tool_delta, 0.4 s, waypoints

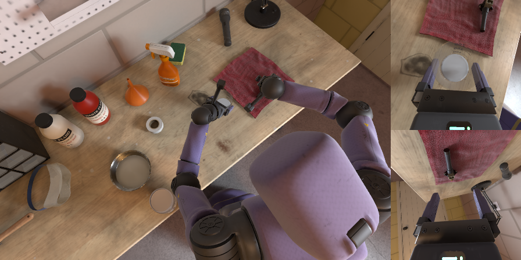R 234 756 449, 16 82 56, -81 -21 55, 68. L 74 805 402, 45 66 60, 80 0 -60, 66. Camera 895, -4 94 34, 100 4 0

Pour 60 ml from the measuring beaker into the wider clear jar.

R500500500500499500500 L501500500500500500497
